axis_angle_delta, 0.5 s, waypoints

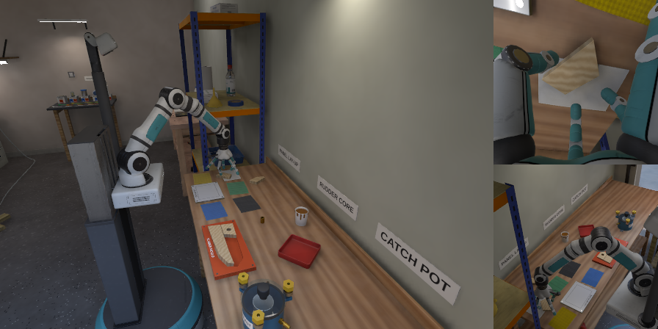R 527 325 48, 0 1 -100, 60 80 1, 78, tips 0 -47 147, 111 -36 131, 27 38 147, -27 38 147, -112 -36 129. Base. Camera 325 -1250 780, 20 89 -40, 98 -22 -1

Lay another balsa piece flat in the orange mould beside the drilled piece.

position: 0.0 -0.2 -1.4; rotation: -0.81 0.17 -0.56 0.9; gripper: 6.6; thumb: 0.0 0.8 0.0; index: 0.2 0.0 -0.1; middle: -0.4 -0.6 0.0; ring: 0.4 -0.6 0.0; little: 0.0 0.0 0.0
base: 0.0 0.0 0.0
